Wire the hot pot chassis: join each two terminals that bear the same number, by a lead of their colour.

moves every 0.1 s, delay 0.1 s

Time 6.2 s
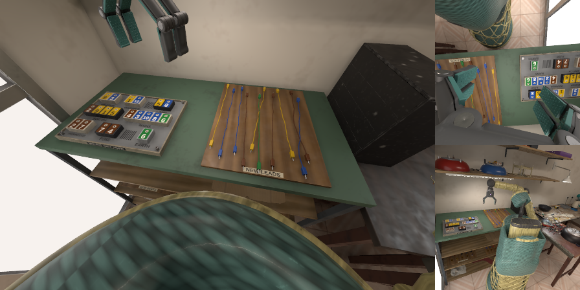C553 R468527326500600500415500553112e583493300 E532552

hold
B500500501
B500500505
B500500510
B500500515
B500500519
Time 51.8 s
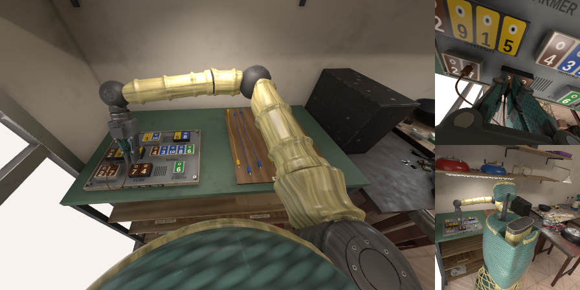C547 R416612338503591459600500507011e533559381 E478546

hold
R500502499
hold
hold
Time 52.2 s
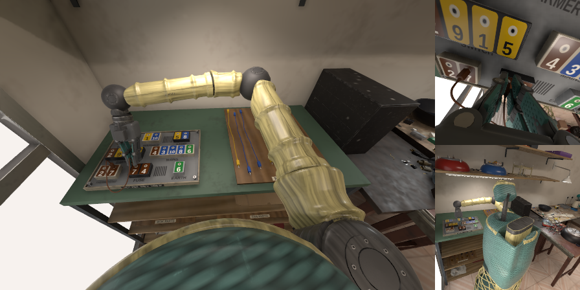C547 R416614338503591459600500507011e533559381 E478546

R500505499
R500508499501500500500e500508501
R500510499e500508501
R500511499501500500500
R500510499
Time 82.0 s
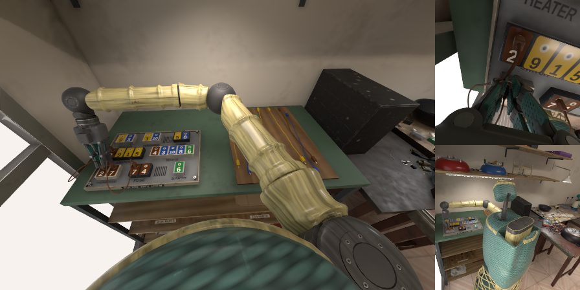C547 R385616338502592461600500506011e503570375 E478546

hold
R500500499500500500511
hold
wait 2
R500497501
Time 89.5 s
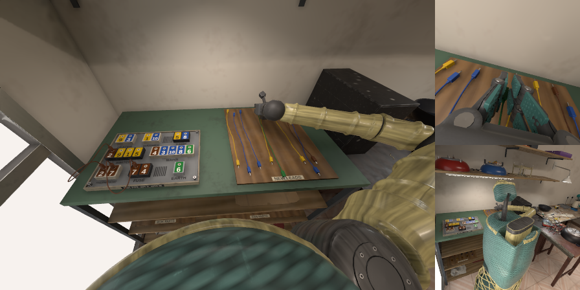C547 R557607428498549587600500502011e661574317 E478546

R480442500506499500500
R475443502507499500500e488489519
R473444503508499500500e486488521
R472445503509499500500e485487522
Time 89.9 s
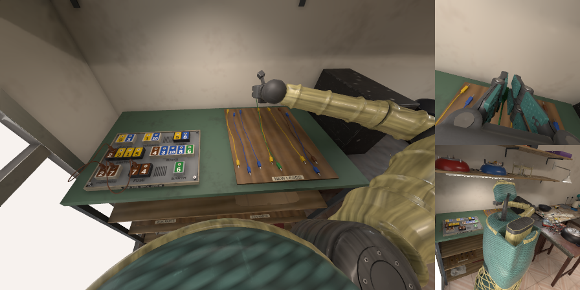C547 R548585428497541591600500504011e658571322 E478546

R472444503509499501500
R472445503508499501500
R472445504508499500500
R470449504508499500500
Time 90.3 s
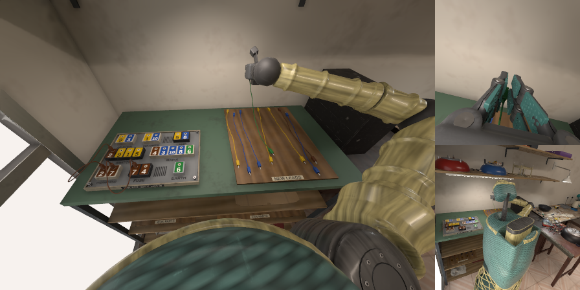C547 R536561430495530595600500505011e651564332 E478546

R465454505507499500500
R456465507505500500500
R447477510503500500500e457477536
R440486511502500500500e451480538
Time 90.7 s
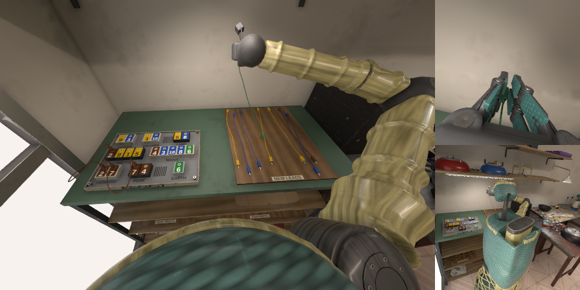C547 R516542434494521598600500506011e633551348 E478546

R438490512e447480536
R437492512e444480533
R438493511e444482529
R444498508497499500500e449487524
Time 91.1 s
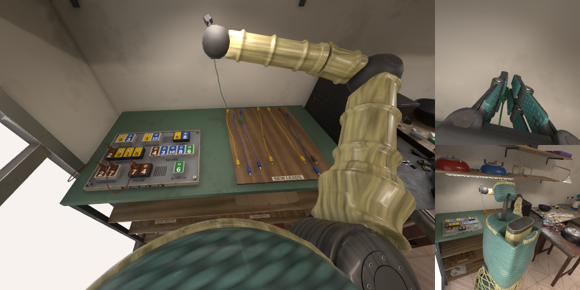C547 R492538439494521598600500506011e615544360 E478546

R454506506493500499500
R471522501485500499500
R486538495478500499500
R497547492474499499500
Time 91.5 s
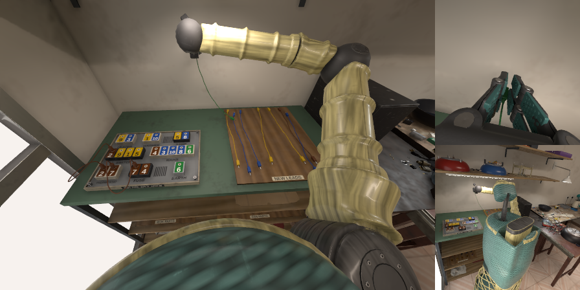C547 R475545440495537593600499506011e596539368 E478546

R501549490471500498500
R502545482470500498500
R503538473471500498500e497510504
R504528462472500498500e498508503
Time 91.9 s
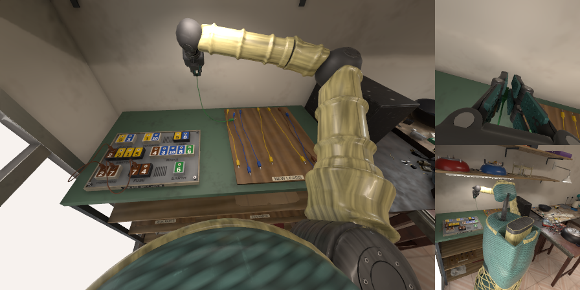C547 R475566434496572569600500506011e593542370 E478546

R505522454472500498500e498505502
R504520450472500498500e499506502
R504520449472500498500e500508502
R505521450472501498500e499510503
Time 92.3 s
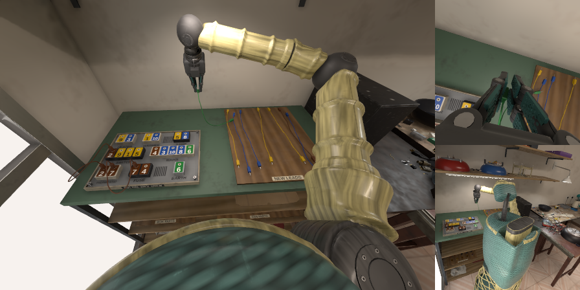C547 R477576414498594534600500507011e593546371 E478546

R505522450472501497500e501513503
R505522449473500498500e501516503
R504522448474500498500e502518503
R504522449474500498500e502519503
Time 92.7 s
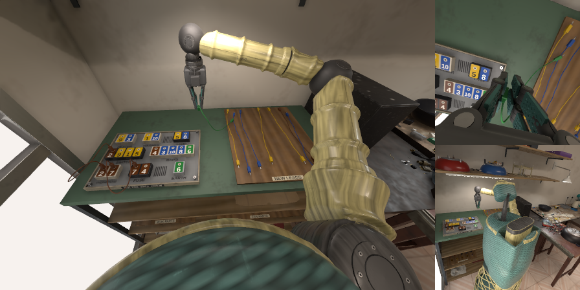C547 R479586391500600494600500506011e594551372 E478546

R502523451475500498500e502521503
R495523459479500498500e495520505
R487522469484501499500e488519507
R477522482488501499500e480516509
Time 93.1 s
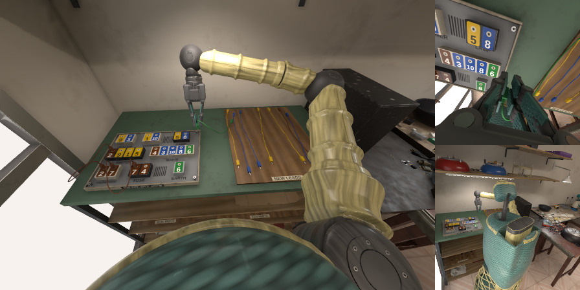C547 R477596372503592461600500507011e593560374 E478546

R473520492492500499500
R477514497495500500500
R485508498
R494503499
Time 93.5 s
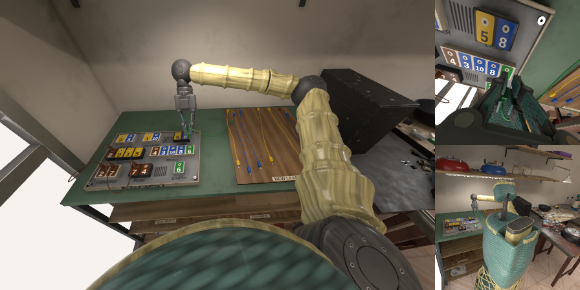C547 R468603368504587451600499506011e584565378 E478546

R498501499500500500500
hold
R500500500
hold
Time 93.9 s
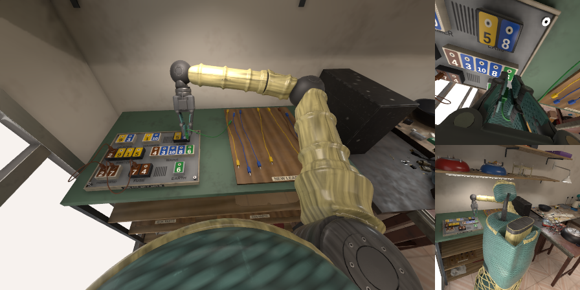C547 R467604368503587451600500506011e583565378 E478546

hold
R499489498502500500500
R498475496505500500500
R497462494508500501500e497479498
R495455491509500501500e497474497
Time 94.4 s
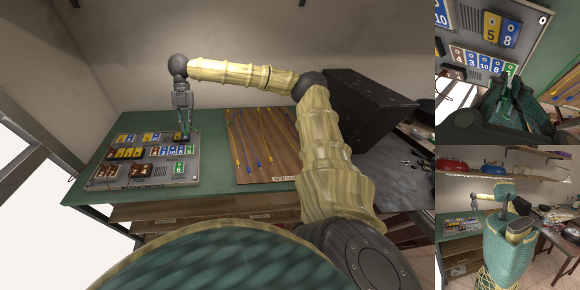C547 R466597367503589455600500506011e582562378 E478546

R489455486510500501500e489471498
R484459482510500501500
R484469482507500500500
R487478486505500500500
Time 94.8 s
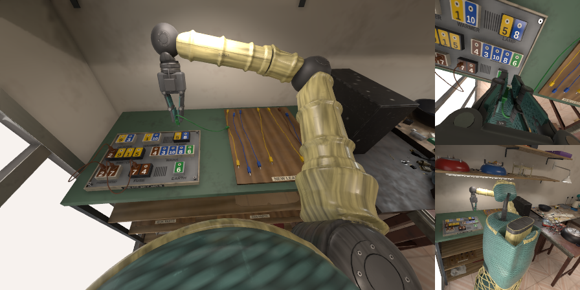C547 R461578361502595469600500506011e579550377 E478546

R493489493
hold
hold
R500500500
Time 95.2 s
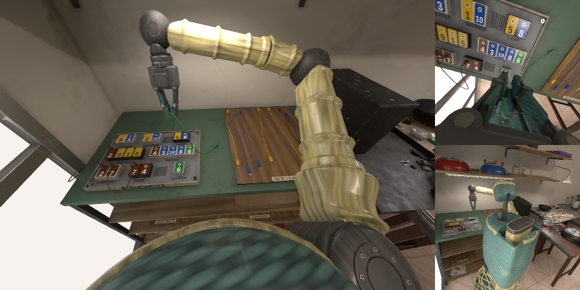C547 R459574358502596472600500506011e575544376 E478546

hold
hold
hold
hold
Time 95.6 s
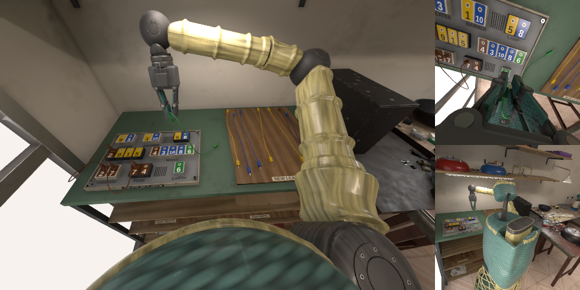C547 R459574358502596472600500506011e575544376 E478546

hold
hold
R502506502499500500500
R506514506497500500500
R510524511494500500500e511520502
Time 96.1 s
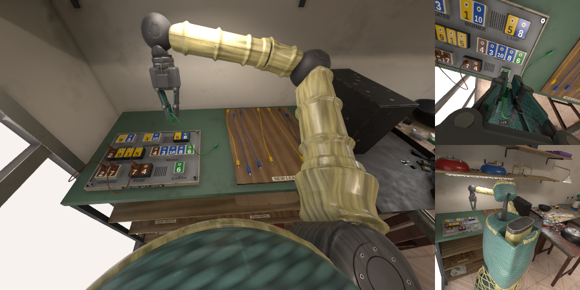C547 R459576359502596471600500506011e575545376 E478546

R512532514493500500500e511527503
R513535515492500499500e513527502
R513535514492500499500e512525501
R509534510493500499500e510523501
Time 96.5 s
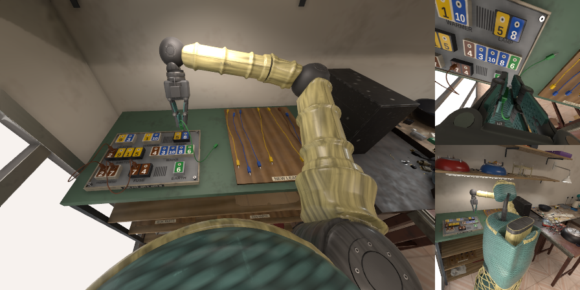C547 R465589365502592460600500506011e581555377 E478546

R506532507493500499500e504522502
R502525504494500500500
R500517502496500500500
R500507500
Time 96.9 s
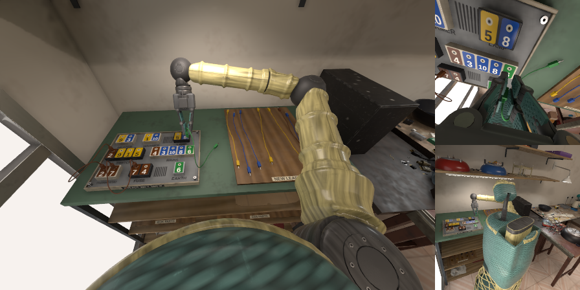C547 R467603368503587451600500506011e583565378 E478546

hold
hold
hold
R500500500
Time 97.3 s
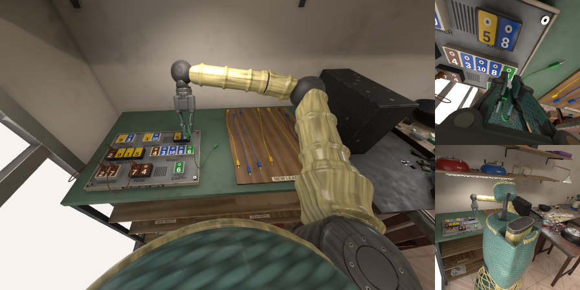C547 R467604368503587451600500506011e583566378 E478546

hold
hold
hold
hold
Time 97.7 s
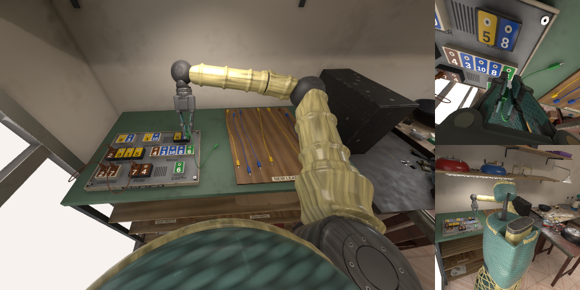C547 R467604368503587451600500506011e583566378 E478546

hold
hold
hold
hold
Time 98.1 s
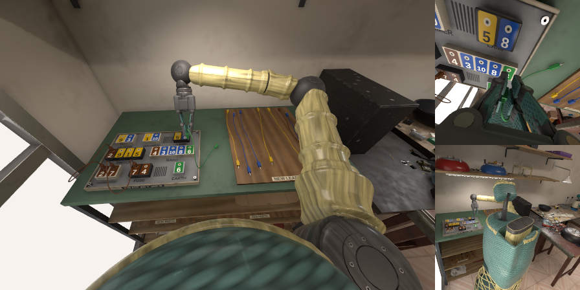C547 R467604368503587451600500506011e583566378 E478546

hold
hold
hold
hold
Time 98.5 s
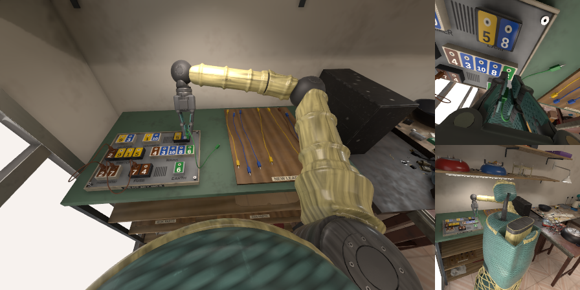C547 R467604368503587451600500506011e583566378 E478546

hold
R500507499
R500515499
R499520499
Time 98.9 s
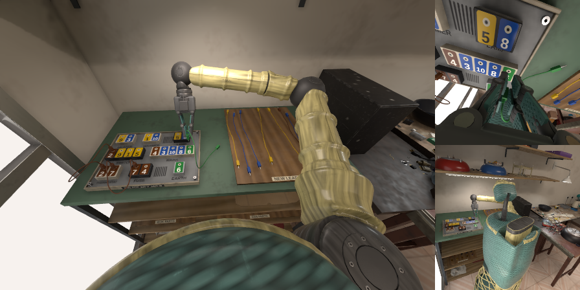C547 R467606368503587451600500506011e583566378 E478546

R499521499500499500500
R500517499
R500512499500500500500e502509500
R500508500
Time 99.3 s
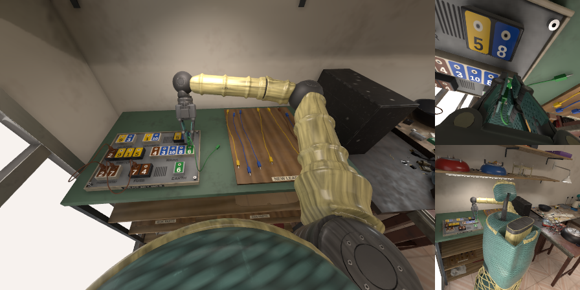C547 R467614368504587450600500507011e584569378 E478546

R500507500
hold
hold
hold
R500505499
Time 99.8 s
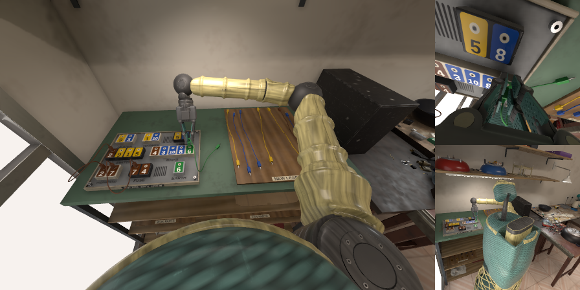C547 R467616368503587450600500507011e584571378 E478546

R500509499501500500500
R500511499502500500500
R500513499
hold
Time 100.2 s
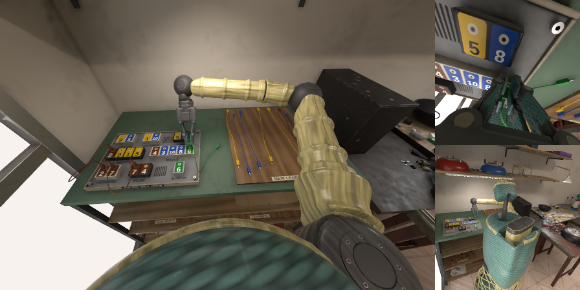C547 R467618368503587451600500507011e584572379 E478546

hold
R500504499501500500500
R500500499500500500500
hold
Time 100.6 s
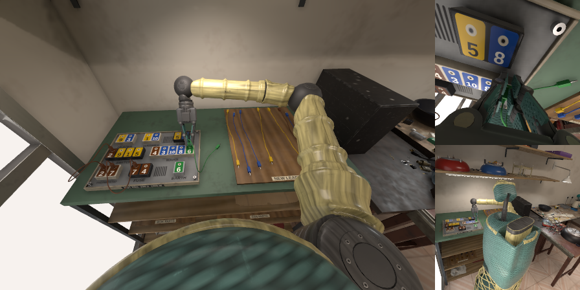C547 R467618368503586450600500507011e584572378 E478546

R500499499
hold
hold
R500499500500500500511
hold
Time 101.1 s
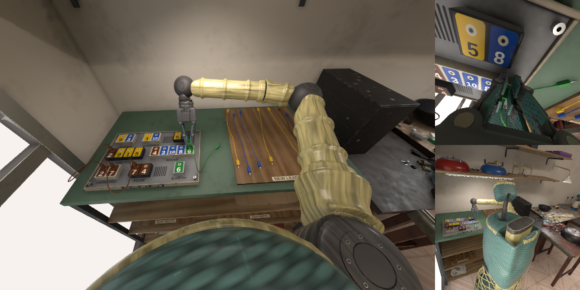C547 R467618368503587450600500507011e584572378 E478546

hold
hold
R499496501
R499488504
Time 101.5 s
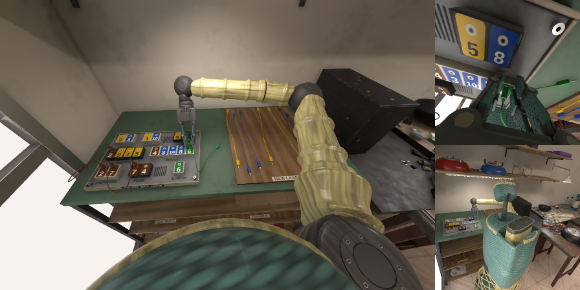C547 R467617368503587450600500507022e584572378 E478546

R499473508503500500504e497487500
R499457512507500500500e498478499
R499447512513500500500e499467497
R500443510519501500500e499460495
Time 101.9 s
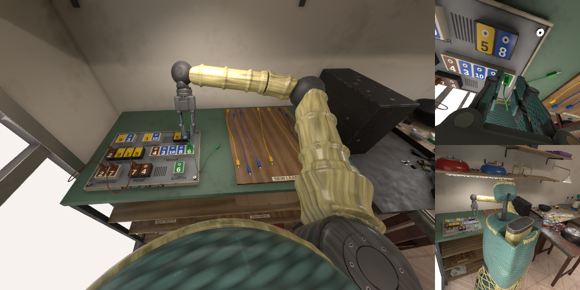C547 R467603372503590457600500507026e583566378 E478546

R505449506522502498500e504458492
R512465502524505495500e507463491
R518483498525509492500e510469490
R523496495524512491500e510475490
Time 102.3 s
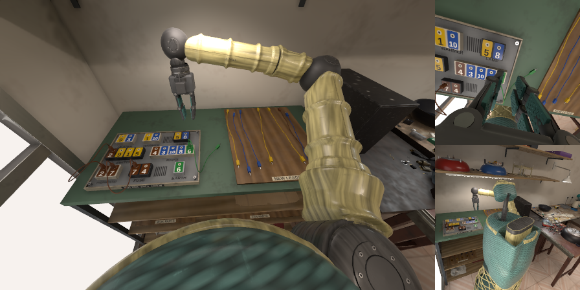C547 R471584374506599490600494500026e585549375 E478546

R526503493524514491500e510480491
R526504492525514492500e508481492
R525505491525513493500e504482493
R524506491525512494500
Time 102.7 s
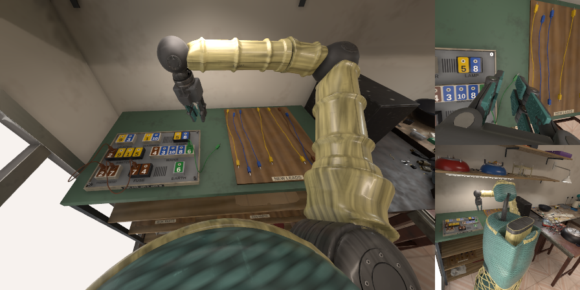C547 R482585371520595524596486475026e589539371 E478546

R524507491526512495500e499470489
R523509490526512496500e493453483
R520516490523510497500e484448481
R514529492518508497500e470452485
